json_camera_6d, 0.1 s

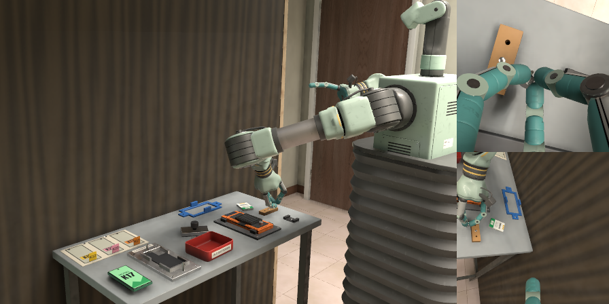R 340 -170 1735, -93 36 -13, -27 -37 89, 142, tips 0 -82 147, 71 41 147, -71 41 147. L 168 182 1709, 30 75 60, 95 -31 -8, 6, tips 0 10 144, 11 -5 146, -11 -4 146. Camera 648, 1 -97 -25
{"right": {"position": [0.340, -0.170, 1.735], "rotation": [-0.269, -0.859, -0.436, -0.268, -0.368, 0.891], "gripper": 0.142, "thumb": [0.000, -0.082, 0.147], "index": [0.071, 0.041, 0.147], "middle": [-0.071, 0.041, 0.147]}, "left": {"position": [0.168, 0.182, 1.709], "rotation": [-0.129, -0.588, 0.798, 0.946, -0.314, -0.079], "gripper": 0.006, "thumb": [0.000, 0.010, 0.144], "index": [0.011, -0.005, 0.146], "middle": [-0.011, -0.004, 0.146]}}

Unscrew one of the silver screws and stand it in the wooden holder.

{"right": {"position": [0.340, -0.170, 1.735], "rotation": [-0.268, -0.859, -0.437, -0.268, -0.369, 0.890], "gripper": 0.142, "thumb": [0.000, -0.082, 0.147], "index": [0.071, 0.041, 0.147], "middle": [-0.071, 0.041, 0.147]}, "left": {"position": [0.169, 0.177, 1.727], "rotation": [0.107, -0.591, 0.800, 0.983, -0.057, -0.174], "gripper": 0.000, "thumb": [0.000, 0.010, 0.144], "index": [0.007, -0.004, 0.144], "middle": [-0.006, -0.003, 0.144]}}
